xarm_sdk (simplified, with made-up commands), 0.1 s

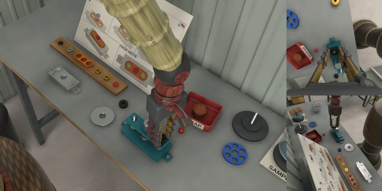R 516 -27 87, 0 0 -100, -100 0 0, 34. Camera 176 -401 867, 37 52 -77, 84 -54 4
arm.set_servo_cartesian([516.2, -27.2, 87.1, -179.8, -0.1, -90.0])
arm.set_gripper_position(216)

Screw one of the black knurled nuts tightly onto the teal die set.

arm.set_servo_cartesian([516.3, -27.0, 87.5, -179.9, -0.1, -68.8])
arm.set_gripper_position(146)
